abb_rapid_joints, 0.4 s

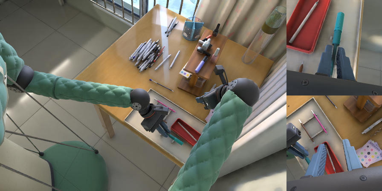R joints 34 23 -42 92 64 -90 118, 753 -31 980, -12 46 -88, 97 26 0, 32. L joints -4 5 -27 101 24 -55 149, 611 -71 798, 43 -55 -71, -79 -61 0, 11. Torso joints 934. Base. Camera 417 -333 1682, 15 46 -87, 96 -28 2
T_ROB_R: MoveAbsJ [34.4,22.6,-41.9,92.0,64.5,-90.0,118.4], vmax, fine, tool0;
T_ROB_R: g_MoveTo 31.6;
T_ROB_L: MoveAbsJ [-3.5,5.3,-27.0,100.6,23.8,-54.6,149.5], vmax, fine, tool0;
T_ROB_L: g_MoveTo 10.7;
Set_torso [933.9];
Set_base [0.0,0.0,0.0];

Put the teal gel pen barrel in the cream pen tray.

T_ROB_R: MoveAbsJ [34.5,22.4,-42.0,91.9,64.4,-90.0,118.4], vmax, fine, tool0;
T_ROB_L: MoveAbsJ [-3.5,5.3,-27.0,100.6,23.9,-54.6,149.4], vmax, fine, tool0;
T_ROB_L: g_MoveTo 0.0;
Set_base [0.1,0.0,0.0];
